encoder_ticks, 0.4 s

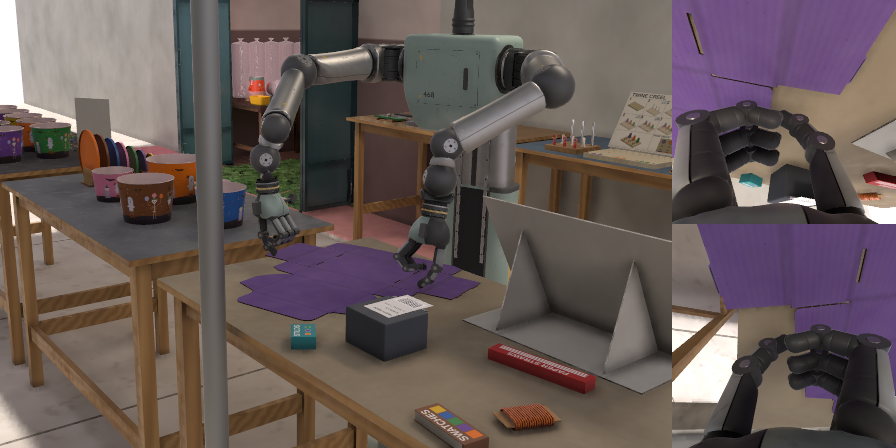R joints 91 16 -126 55 -56 25 45, 667 -186 39, -1 10 -99, -1 99 10, 0, tips 0 0 145, 23 11 108, 0 12 108, -23 11 108. L joints 91 34 -118 80 -53 -5 54, 650 243 40, 24 -2 -97, -12 99 -5, 0, tips 0 0 145, 23 -11 108, 0 -11 108, -23 -11 108. Torso joints 785. Base. Camera 2153 1113 625, -78 -58 -25, -60 80 1
3082,2233,617,2673,1416,2327,2562,0,0,0,145,23,11,108,0,12,108,-23,11,108,3081,2435,706,2962,1449,1994,2667,0,0,0,145,23,-11,108,0,-11,108,-23,-11,108,785,0,0,2048

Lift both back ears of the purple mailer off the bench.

3075,2177,614,2625,1356,2299,2556,0,0,-1,145,23,11,108,0,12,108,-23,11,108,3081,2397,706,2923,1404,2008,2699,0,0,0,145,23,-11,108,0,-12,108,-23,-11,108,784,0,0,2048
